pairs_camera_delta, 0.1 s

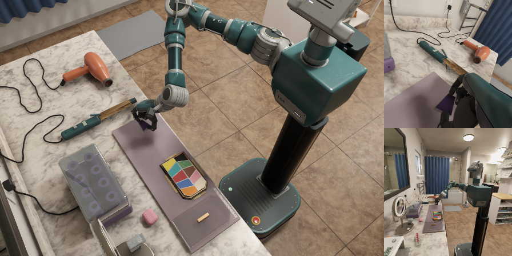R -186 -10 1206, -19 73 66, -81 -50 32, 22, tips 17 20 107, 17 72 108, 6 44 66, -10 42 59, -22 41 54. Base. Camera 1047, 1 -57 -82

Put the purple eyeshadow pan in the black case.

position x=+30 y=+21 z=-14 rotation rx=-0.2 ry=-8.7 rz=-12.3 grip=-15 thumb thumb_x=+0 thumb_y=+13 thumb_z=-4 index index_x=+2 index_y=-13 index_z=-5 middle middle_x=+0 middle_y=+1 middle_z=-2 ring ring_x=+0 ring_y=+0 ring_z=+0 little little_x=+0 little_y=+0 little_z=-2 | base forward=+0 left=+0 turn_left=+0.0
